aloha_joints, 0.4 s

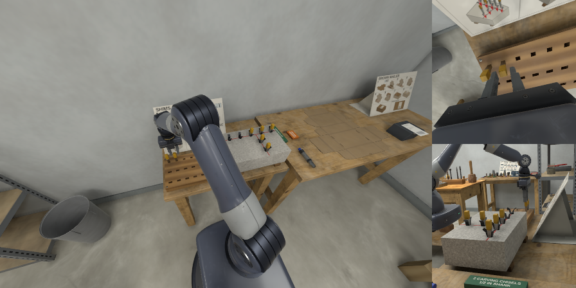R joints -23 51 66 0 63 23, 569 216 79, 0 0 -100, 0 -100 0, 28. Torso joints 494. Base. Camera 18 133 699, 65 -19 -74, -27 -96 0
[-0.399, 0.892, 1.148, 0.005, 1.096, 0.400, 0.26, 0.494, 0.000, 0.000, 0.000]

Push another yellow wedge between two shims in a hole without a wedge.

[-0.400, 0.918, 1.155, 0.004, 1.064, 0.400, 0.00, 0.494, 0.000, 0.000, 0.000]
